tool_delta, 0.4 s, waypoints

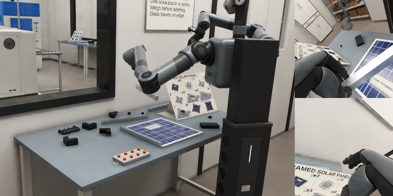R 300 194 2038, 0 100 0, -25 0 97, 96, tips 17 -13 122, 29 106 123, 6 107 125, -18 107 121. L 11 396 1806, -1 100 -1, -93 -1 -37, 14, tips 17 -31 123, 25 -61 125, 6 -61 124, -14 -43 56. Base. Camera 620, 1 24 97, 100 -4 0

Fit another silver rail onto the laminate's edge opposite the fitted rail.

R499500499 L544481532500500546487t503480493i499512496m500509496r500500500 B500500500
